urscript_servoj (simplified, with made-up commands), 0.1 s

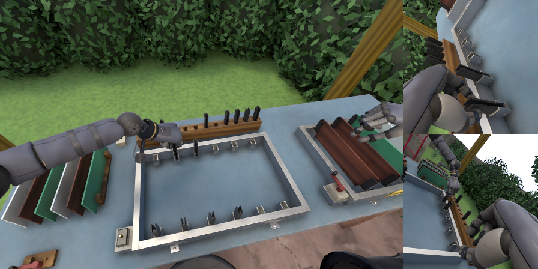R joints -3 62 33 76 124 -104 -76, 386 -501 275, 18 47 -87, 32 80 50, 10, tips 15 29 125, 15 64 126, 6 44 74, -10 40 66, -21 39 60. L joints 67 35 -87 91 82 -39 -40, 553 40 99, 27 -3 -96, -6 100 -5, 5, tips 15 -32 124, 16 -60 126, 7 -45 63, -10 -43 56, -22 -42 51. Torso joints 752. Base. Camera 126 -11 660, 64 -9 -76, -13 -99 0
right: servoj([-0.0547, 1.0782, 0.5846, 1.3285, 2.1571, -1.8127, -1.3222])
right: rq_move(229)
right: set_thumb([0.015, 0.029, 0.125])
right: set_index([0.015, 0.064, 0.126])
right: set_middle([0.006, 0.044, 0.074])
right: set_ring([-0.010, 0.040, 0.066])
right: set_little([-0.021, 0.039, 0.060])
left: servoj([1.1702, 0.6114, -1.5157, 1.5949, 1.4360, -0.6869, -0.7031])
left: rq_move(241)
left: set_thumb([0.015, -0.032, 0.124])
left: set_index([0.016, -0.060, 0.126])
left: set_middle([0.007, -0.045, 0.063])
left: set_ring([-0.010, -0.043, 0.056])
left: set_little([-0.022, -0.042, 0.051])
set_torso([0.752])
set_base([0.000, 0.000, 0.0000])

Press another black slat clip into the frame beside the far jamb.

right: servoj([-0.0573, 1.0771, 0.5878, 1.3303, 2.1568, -1.8132, -1.3217])
right: rq_move(228)
right: set_index([0.015, 0.065, 0.126])
right: set_little([-0.021, 0.039, 0.059])
left: servoj([1.1895, 0.6205, -1.5060, 1.6152, 1.4410, -0.7100, -0.6883])
left: rq_move(231)
left: set_thumb([0.015, -0.029, 0.123])
left: set_index([0.015, -0.063, 0.125])
set_base([0.000, 0.000, 0.0002])
